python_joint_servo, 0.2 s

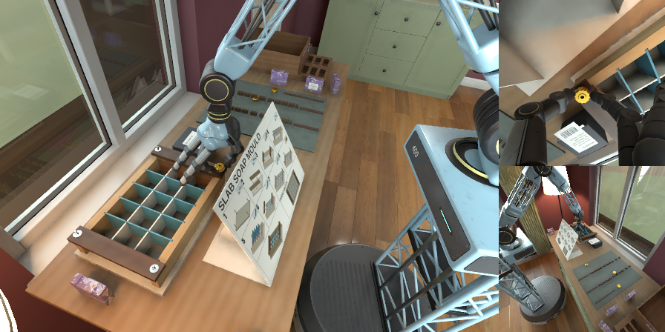R joints 16 41 11 111 -14 29 -31, 675 -80 117, 1 1 -100, 82 58 1, 29, tips 0 -27 176, 30 124 157, 0 25 178, -30 124 157. Torso joints 604. Base. Camera 549 500 726, 4 -70 -72, -99 -12 6
arm.servo_j([0.279, 0.713, 0.186, 1.931, -0.237, 0.509, -0.546])
arm.gripper.move(0.029)
arm.move_thumb(0.000, -0.027, 0.176)
arm.move_index(0.030, 0.124, 0.157)
arm.move_middle(0.000, 0.025, 0.178)
arm.move_ring(-0.030, 0.124, 0.157)
torso.move(0.604)
base.move(0.000, 0.000, 0.000)

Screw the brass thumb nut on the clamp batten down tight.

arm.servo_j([0.185, 0.705, 0.070, 1.932, -0.092, 0.497, -0.218])
arm.gripper.move(0.022)
arm.move_thumb(0.000, -0.022, 0.176)
arm.move_index(0.030, 0.124, 0.158)
arm.move_middle(0.000, 0.024, 0.178)
